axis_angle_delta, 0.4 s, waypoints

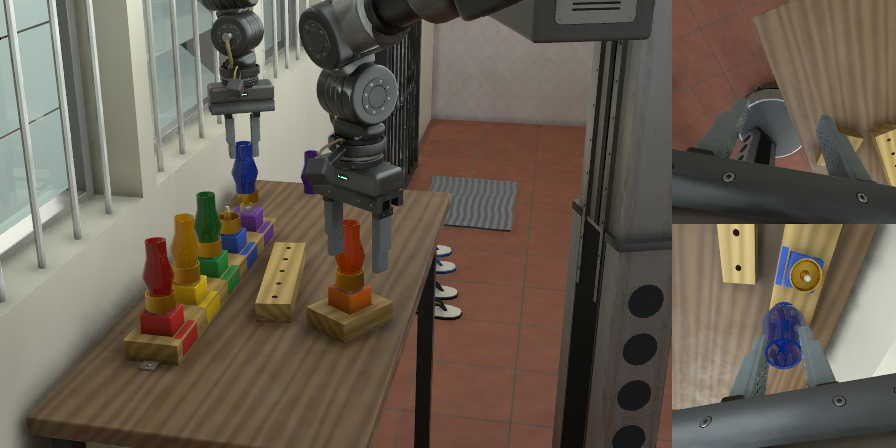R 528 -183 1003, -1 0 -100, 100 10 -1, 30. L 409 369 1031, 0 0 -100, 60 -80 0, 67. Base. Camera 579 1465 1511, -12 -92 -37, -99 13 -1

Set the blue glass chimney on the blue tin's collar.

right position: 3.4 3.9 -0.1; rotation: 0.06 -1.00 -0.06 0.4; gripper: 2.0
left position: 0.0 0.0 0.0
base: 0.0 0.0 0.0
